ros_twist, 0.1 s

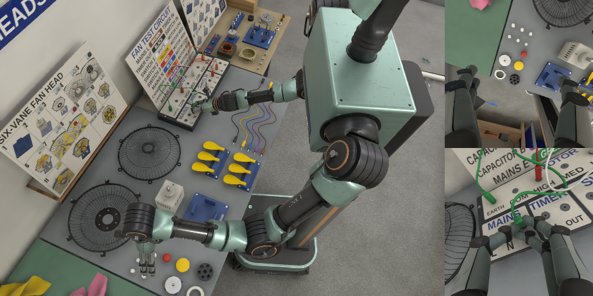R 477 -345 859, 70 -31 -65, -58 -78 -25, 0, tips 0 -7 143, 12 12 146, -12 -3 141. L 528 342 1080, 0 0 -100, 0 -100 0, 126, tips 0 75 145, 12 -74 147, -12 -74 147. Base. Camera 356 581 2070, -1 -51 -86, -100 -5 5

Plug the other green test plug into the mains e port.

right_twist: {linear: {x: -0.003, y: -0.004, z: -0.018}, angular: {x: 0.00, y: 0.00, z: 0.00}}
right_gripper: {position: 0.000}
right_thumb: {thumb_x: 0.000, thumb_y: 0.025, thumb_z: -0.022}
right_index: {index_x: 0.000, index_y: 0.026, index_z: 0.036}
right_middle: {middle_x: 0.000, middle_y: 0.000, middle_z: 0.000}
left_twist: {linear: {x: 0.000, y: 0.000, z: 0.000}, angular: {x: 0.00, y: 0.00, z: 0.00}}
left_gripper: {position: 0.126}
left_thumb: {thumb_x: 0.000, thumb_y: 0.000, thumb_z: 0.000}
left_index: {index_x: 0.000, index_y: 0.000, index_z: 0.000}
left_middle: {middle_x: 0.000, middle_y: 0.000, middle_z: 0.000}
cmd_vel: {linear: {x: 0.000, y: 0.000}, angular: {z: 0.00}}
